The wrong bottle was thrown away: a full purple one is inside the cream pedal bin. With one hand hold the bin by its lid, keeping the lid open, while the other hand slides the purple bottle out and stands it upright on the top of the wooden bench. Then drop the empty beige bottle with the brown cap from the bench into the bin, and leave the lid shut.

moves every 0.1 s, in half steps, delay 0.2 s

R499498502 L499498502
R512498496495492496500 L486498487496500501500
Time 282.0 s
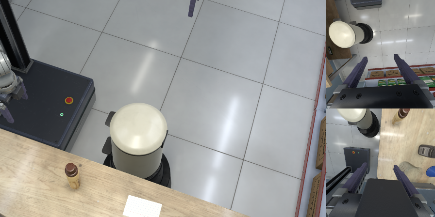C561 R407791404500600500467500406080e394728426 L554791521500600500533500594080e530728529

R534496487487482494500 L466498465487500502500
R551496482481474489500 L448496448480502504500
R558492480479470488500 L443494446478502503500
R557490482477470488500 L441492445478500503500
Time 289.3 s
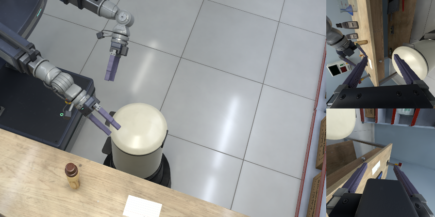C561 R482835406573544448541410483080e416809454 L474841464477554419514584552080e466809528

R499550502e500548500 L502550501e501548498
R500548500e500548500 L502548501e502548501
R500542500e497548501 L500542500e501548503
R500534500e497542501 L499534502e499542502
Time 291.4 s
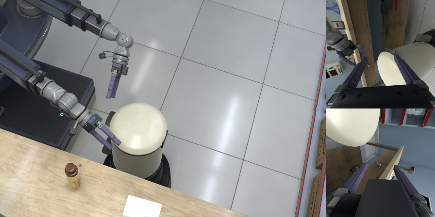C561 R482869406573544448541410483080e416843454 L474875464477554419514584552080e467843528

R500540500e497548501 L499540502e501548504
R500524500e497534501 L499526502e501534504
hold
hold
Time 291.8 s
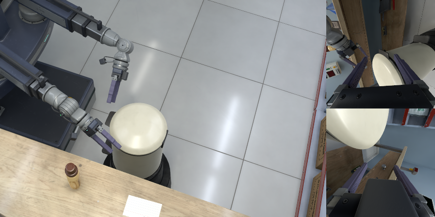C561 R482878406574542448540410484080e416852454 L474885464477552418514585550080e467852529

hold
hold
hold
L498516480510500497500
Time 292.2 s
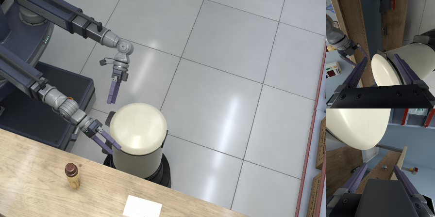C561 R482879406574542447540410484080e416852454 L474885464477552418514585550080e467852529

L494534462518500496500
L492538449521498495500
L494530451517498493500
L493514453510498497500
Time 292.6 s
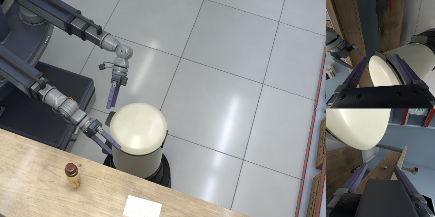C561 R482879406574542447540410484080e416852454 L473890458479560423516580558080e466852521

L493498459500498500500
L496478475490496509500
L501460492482494515500
L508448503476492519500
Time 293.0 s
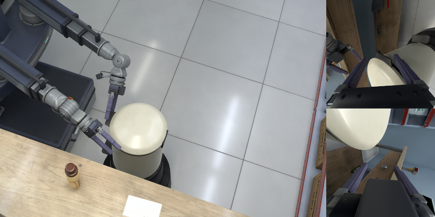C561 R482879406574542447540410484080e416852454 L472890450479560423513580559080e465852513

L509440503475492523500
R499498502 L512436502474492527500
L515434499475492529500
L519432500474492531500
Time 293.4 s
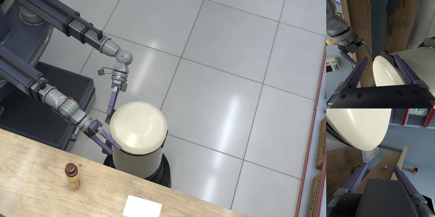C561 R482879406574542447540410484080e416852454 L474879450475542413496590544080e468852519

L523430500476494532500
L528432499478494533500
L533434497479494535500
L537434498479496535500
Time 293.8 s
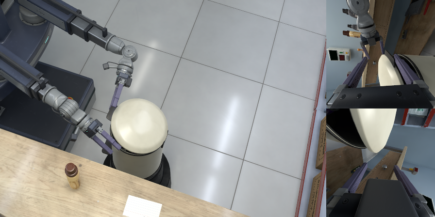C561 R482879406574542447540410484080e416852454 L478867450473524407476592530080e474852522

L539432499479496535500
L543436498482496534500
L546440497483498536500
L551442494485498537500
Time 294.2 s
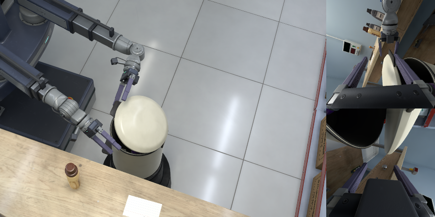C561 R482879406574542447540410484080e416852454 L486855450472504404454587517080e481852523

L551444492487500538500
L556448492487500538500
L558450491489502538500
L563454490491500539500
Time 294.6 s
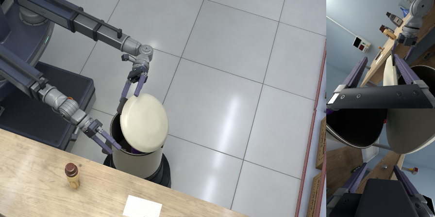C561 R482879406574542447540410484080e416852454 L496844449473487404432573509080e491852520

L564458486491502539500
L567460485492502540500
L570464482492502540500
L571468478494502540500
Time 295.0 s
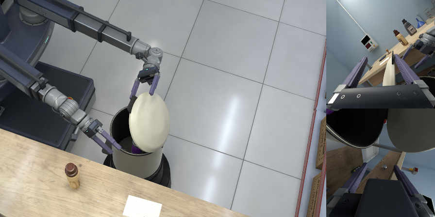C561 R482879406574542447540410484080e416852454 L509836446477474406415553506080e501852517

L574474475497504539500
L577478474499506540500
L580482471499506540500
L581488469501508539500
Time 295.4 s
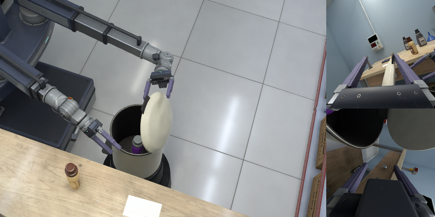C561 R482879406574542447540410484080e416852454 L524831441483466407404528508080e512852511

L581494467504508537500
L578498470507508534500
L567502479507508528500
L539510509508514513500
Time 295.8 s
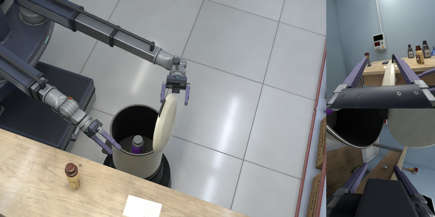C561 R482879406574542447540410484080e416852454 L542830435487464407401499514080e526852505

L510520544511520498490
L492532565515524488500
L488540564518524485500
L493530544512518489500
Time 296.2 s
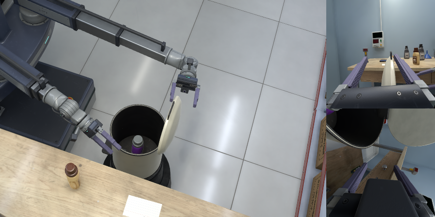C561 R482879407574542447540410484080e416852454 L545834441477471407403497525080e537852510

hold
hold
L498498499
hold
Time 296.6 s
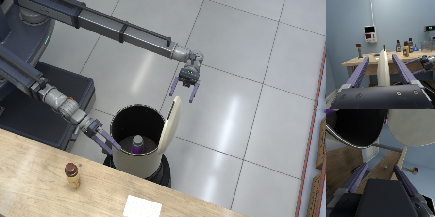C561 R482879406574542447540410484080e415852454 L544838446468477408406500533070e541852514

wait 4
L498498499
hold
L498498499
hold
hold
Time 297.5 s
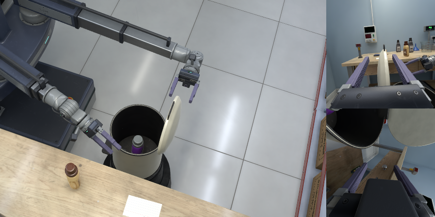C561 R482879406574542447540410484080e416852454 L544838446468477408406500533070e541852514

R532494528501496498500
R564496558503490497500
R584514574507488505500
R577534565514488515500
R561552549517492523500
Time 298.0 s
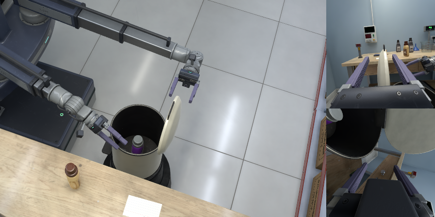C561 R492880416576543452541410484080e423852458 L544838446468477408406500533070e540852514

R546562539519492530500
R528564529518494534500
R519562524518496534500
R512558519518496534500
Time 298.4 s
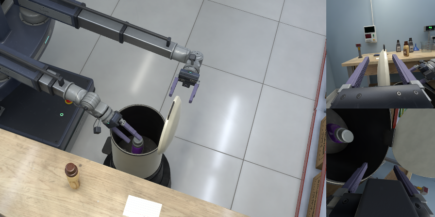C561 R502891424569562462558422477080e437852459 L544838446468477408406500533070e540852513

R508554520518496534500
R505552521518496534500
R505548523517496536500
R505542523517496536500
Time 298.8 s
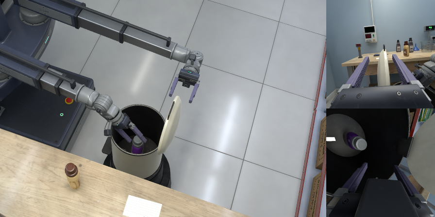C561 R504903428553580472575440470080e449852456 L544838446468477408406500533070e540852514

R502536524518496534500
R502532526518496534500
R501526528518496534500
R501522528518496534500
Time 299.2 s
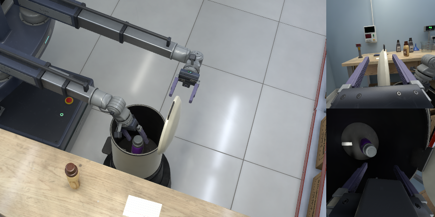C561 R505911433532593483587464467080e462852453 L544838446468477408406500533070e540852514

R499516527518496534500
R497510527518496534500
R495504521517496531500
R495500513512498521500
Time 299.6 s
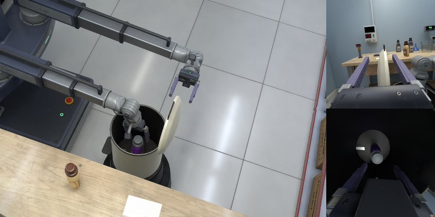C561 R505915438510599495594489466080e476852451 L544838446468477408406500533070e540852514

hold
hold
hold
hold
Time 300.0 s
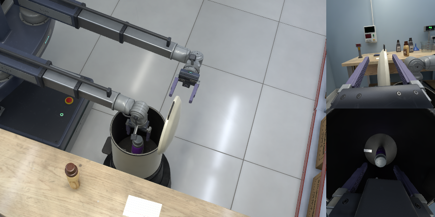C561 R504915440500600500594500467080e481852449 L544838446468477408406500533070e540852514

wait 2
R500504500e502506501 L498504499e500506500
R500518500e502520501 L498518499e500520500
R499534502e502536501 L497534501e500536500
R499546502e502544501 L499546502e499544502
R497558501e502548501 L499556502e501548503
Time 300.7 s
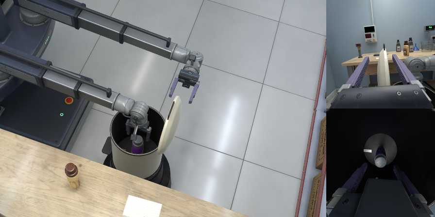C561 R505917440500600500594500467080e481856449 L544841446468477408406500533070e540856513

R498560499e502548501 L500560500e501548503
R498560499e502548501 L497556501e499548502
R500560500e502548501 L497552501e500548500
R500560500e502548501 L497552501e500548500
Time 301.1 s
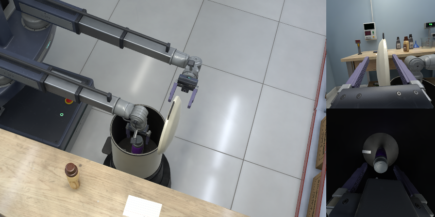C561 R504927440500600500594500467080e481866449 L544852446468479408406500533070e541866514

R500558500e502548501 L500550500e500548500
R499558502e502548501 L500550500e500548500
R499558502e502548501 L500550500e500548500
R497554501e502548501 L497544501e500548500
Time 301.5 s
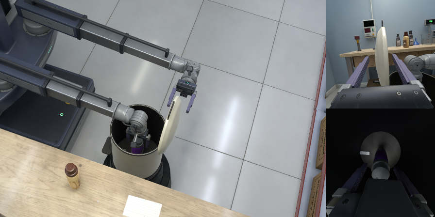C561 R504937440500600500594500467080e481876449 L544862446468479408406500533070e541876514

R498542499e500546500 L497534501e498546499
R498526499e502528501 L497518501e498528499
hold
hold
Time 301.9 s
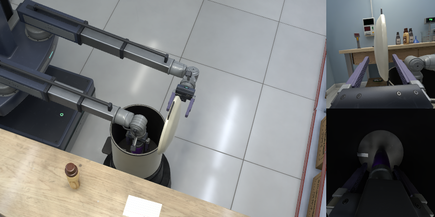C561 R504947440500600500594500467080e481885449 L544870446468477408406500533070e540885513

hold
hold
R500496500500500500494 L500498500500500500494
hold
hold
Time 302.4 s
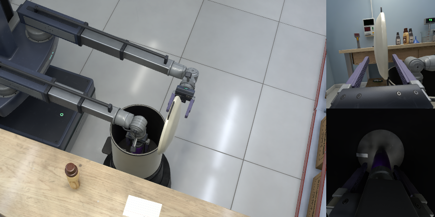C561 R504947440500600500594500467080e481884449 L544870446468477408406500533070e540884513

L497498501500500500494
hold
R499498502500500500494 L497498501500500500494
hold
